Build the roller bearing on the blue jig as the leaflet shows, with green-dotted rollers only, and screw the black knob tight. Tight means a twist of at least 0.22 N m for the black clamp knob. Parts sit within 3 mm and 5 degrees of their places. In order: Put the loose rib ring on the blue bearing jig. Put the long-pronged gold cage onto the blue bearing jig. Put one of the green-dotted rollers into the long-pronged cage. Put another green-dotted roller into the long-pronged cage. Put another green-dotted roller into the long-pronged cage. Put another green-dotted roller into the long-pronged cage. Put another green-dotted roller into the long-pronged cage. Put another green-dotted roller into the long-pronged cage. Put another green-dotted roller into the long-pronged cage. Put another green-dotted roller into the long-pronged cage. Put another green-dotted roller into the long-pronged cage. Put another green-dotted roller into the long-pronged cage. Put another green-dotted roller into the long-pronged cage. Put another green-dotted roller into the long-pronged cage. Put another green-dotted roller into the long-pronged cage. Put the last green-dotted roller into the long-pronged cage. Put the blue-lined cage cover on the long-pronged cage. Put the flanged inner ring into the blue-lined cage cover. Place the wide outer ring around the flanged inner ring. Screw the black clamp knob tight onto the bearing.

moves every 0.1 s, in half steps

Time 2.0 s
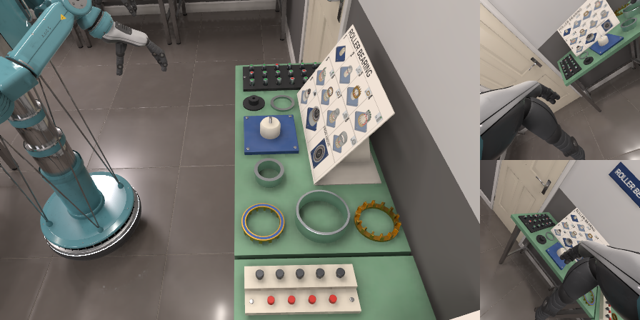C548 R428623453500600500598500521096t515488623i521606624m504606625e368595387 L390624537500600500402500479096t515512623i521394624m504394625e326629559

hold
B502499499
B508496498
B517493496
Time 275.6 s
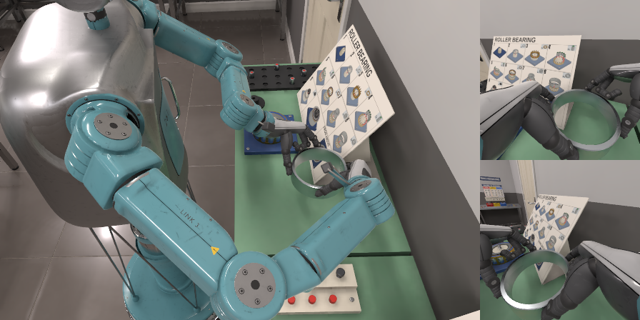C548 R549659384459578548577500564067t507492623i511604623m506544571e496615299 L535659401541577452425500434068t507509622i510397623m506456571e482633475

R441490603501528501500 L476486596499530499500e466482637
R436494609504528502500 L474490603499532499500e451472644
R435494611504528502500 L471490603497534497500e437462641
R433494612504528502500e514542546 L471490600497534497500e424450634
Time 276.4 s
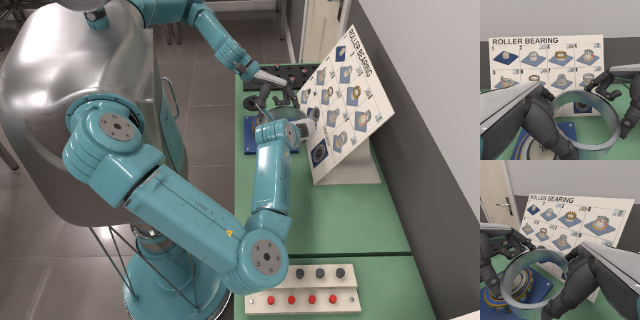C548 R528659425484578561597500525067t507492623i511605623m506544571e499629315 L522659446517578440404499473068t507509622i510396623m506456571e453615527

R439490612504528499500 L469492592496534498500
R447498600504522499500e491550614 L472498578496528498500
R458508582504516499500e489534593 L477506558496520498500
R472522556 L484522530
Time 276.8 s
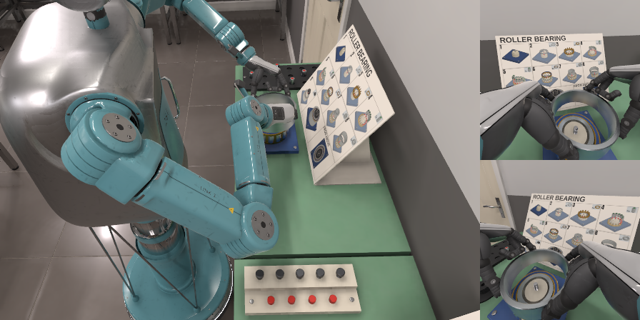C548 R519661442494578563600500510067t507492623i511605623m506544571e497640336 L517661463507577437401500488068t507509622i510396623m506456571e438603536

R485530534 L491530508
R493522519 L495522494
hold
hold
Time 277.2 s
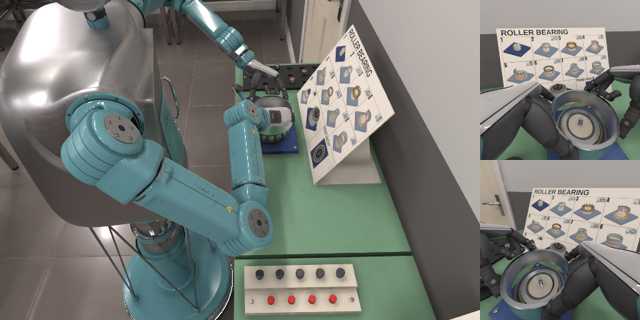C548 R518666444494577563600500509067t507492623i511605623m506544571e495643339 L516666465507577437401500489068t507509622i510396623m506456571e436603536

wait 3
Lt508489503
hold
hold
R494496511501498501500 L497500484
R492502509500498503500 L495506483494504500500
R494508508 L495510483
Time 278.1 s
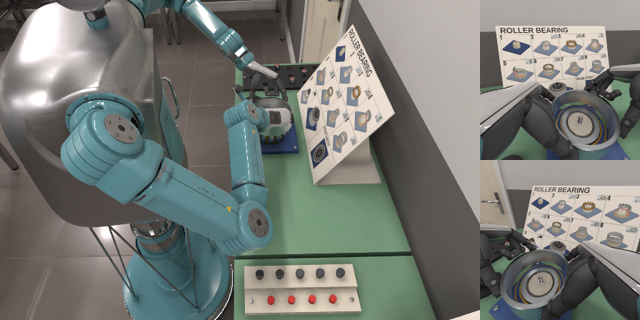C548 R518667444493578562600501509067t507492623i511605623m506544571e495643339 L516667465506577436401499489068t507509622i510396623m506456571e436604536

R495512510 L498512483494502500500
R495520510 L498520483
R496526511 L498528486
R496532511 L498532486
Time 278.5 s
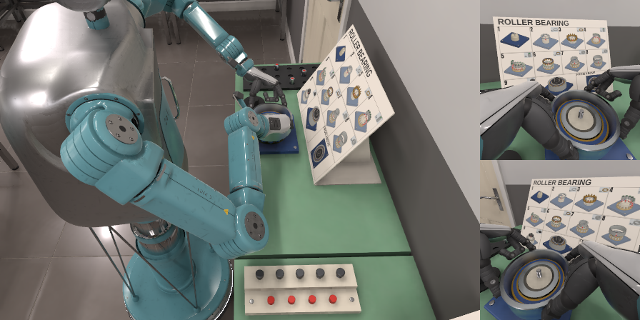C548 R518673443493578562600502509067t507492623i511605623m506544571e493645338 L516673465506576436401498488068t507509622i510396623m506456571e437607535

R496530511e494508505 L498532486
R495526510e496504504 L498526483
R495516510 L498516483
R496506511 L500506484
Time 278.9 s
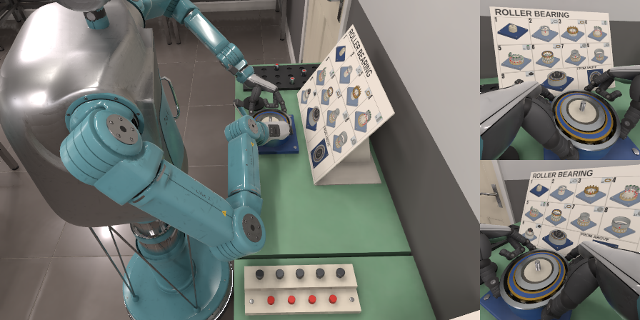C548 R518678443493578562600501509067t507492623i511605623m506544571e491646338 L516679465507576436401499488068t507510622i511396623m506456571e437611534

hold
hold
R497500500t505509502i502489503 L497500497t504491503i503511503
R499500487t502503501i501496501 L495500510t501497501i501503501
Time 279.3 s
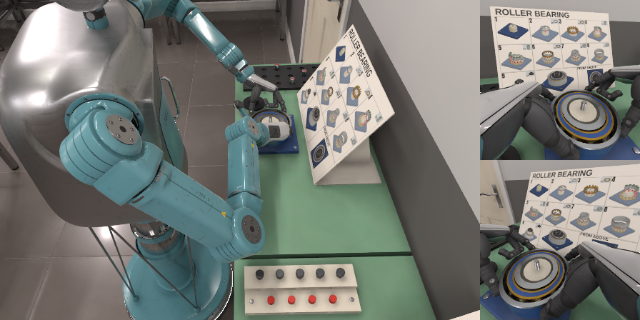C548 R518679442493578563599501510067t509493623i512604623m506544571e491646337 L516679465506576435401499489068t509509623i512397623m506456571e437611534

R500500476t499500500i499499500 L496500520t499500500i499500500
R502496472 L495496528i499500500
R503486476i500502500 L497480524t500501500
R502474487t503501501i502498501m500500502 L499458517t504498501i502502501m500500502
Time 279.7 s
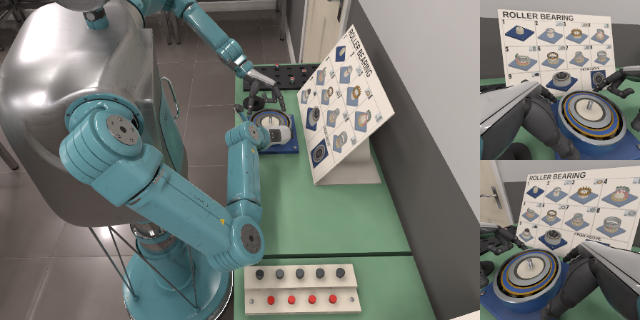C548 R518677438493577563599501510067t508492623i512604623m506544571e491645332 L515676470506576435401499490068t508509623i511397623m506456571e436606535

R502462493t505502501i503496502 L495446518t505496501i503503501
R502456493499500499500t505502501i502496501m500500502e519482497 L491446524503502500500t506495501i504507502m500500503e489440512
R502452493t504502501i502497501m500500502e521480497 L490462528516508500500t504495501i502508502m500500501
R501452492t503503500i501496500e520482496 L490478528527514497500t502485502i501517502m500500498
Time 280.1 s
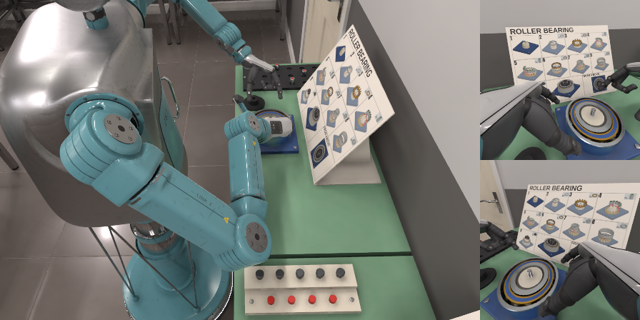C548 R518668436493578563599501510062t514495624i515599625m506543574e494642331 L513667475504580440400500493057t515503624i515405626m506456574e434596537

R498452480t502505500i501494500e515482487 L487490528534518496500t501496501i500504501m500500501
R497456463497502500500i500495500e512480474 L487494528536518498500t500502499i500495499m500500501
R494472444492504499500t500505500i500495500 L487496528536518498500t500506499i500492499
R493488429486506499500t500505501i500494501 L487498528537518497500
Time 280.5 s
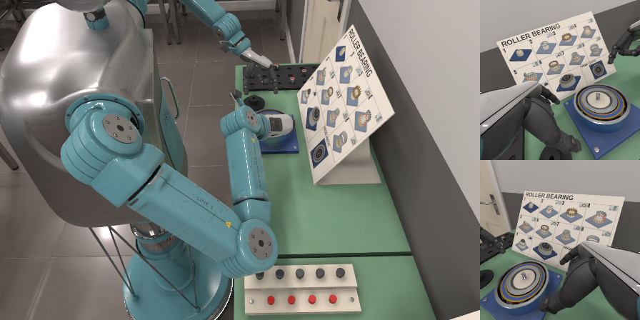C548 R517660427495580560600501508052t515501624i515592625m506543574e496639326 L510666482500592462400503506056t515502625i515405626m506456574e432591538

R493496423483506499500t501516501i501484501m500500497 L487498528537518497500
R492498422483506499500t500503500i500496500m500500499 L487498528536518498500
R491500423483506499500t500509500i500492500m500500498e493476447 L487502528536518498500
R490500426483506499500t499493499i499509499m500500502e493474450 L487508528536516498500
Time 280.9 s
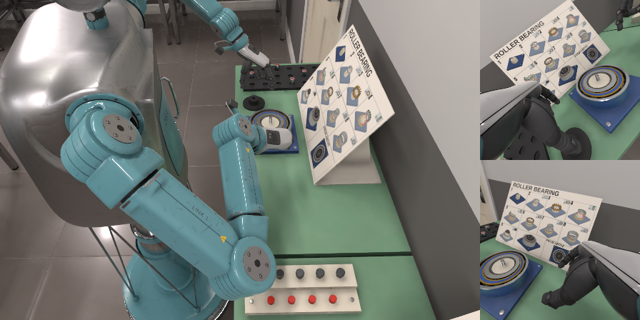C548 R516660410498587550600500503038t515510625i515582626m506544572e494635315 L508667489499599487402502520057t515502625i515404626m506456574e430590538

R491500433486506499500e493478456 L485522532530514498500
R494500444487504501500e491482463 L485536534520510498500
R497500460490504501500 L487544528510506499500
R497498473494502500500 L493542514504502499500
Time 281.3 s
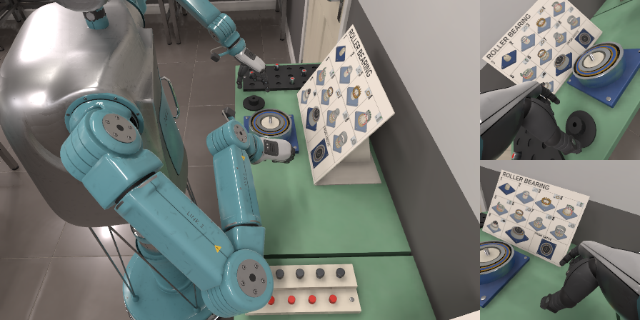C548 R514660400500590543600500500049t515503624i515591625m506543574e492631307 L505674495500600500403500526057t515502625i515404626m506456574e429591538

R498500486 L498528504
hold
L500500500
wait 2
Li501499500m500500501
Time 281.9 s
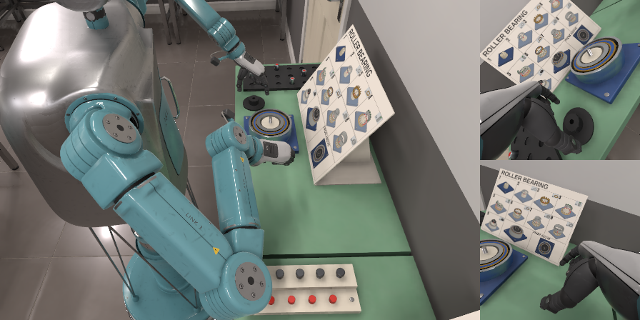C548 R514660399500590543600500500050t515503624i515591625m506544574e492631306 L505676495500600500403500526057t515502625i515404626m506456574e430592538

Lt500502500i502497500m499499512
Lt500506499i504493499m499491531
Lt500508499i505492499m498462546
Lt500507499i504493499m499441536
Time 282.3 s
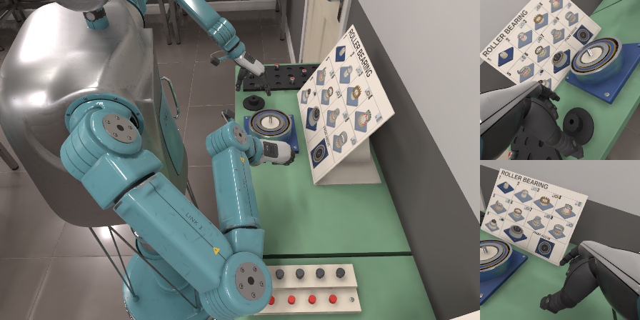C548 R514660399500590543600500500050t515503624i515591625m506544574e492631306 L505676495500600500403500526080t515510624i520396625m505434618e430592538

Lm499449516
Lm500476501
Lm500491500
Lm500496500
